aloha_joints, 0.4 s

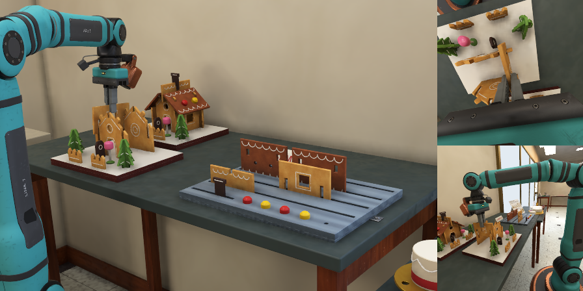R joints -40 -5 101 2 88 25, 463 343 141, -8 -2 -100, -24 97 0, 7. Camera -232 -1210 474, 55 79 -27, 81 -58 -4
[-0.691, -0.089, 1.768, 0.037, 1.532, 0.441, 0.06]

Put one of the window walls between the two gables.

[-0.691, -0.087, 1.785, 0.037, 1.514, 0.440, 0.07]
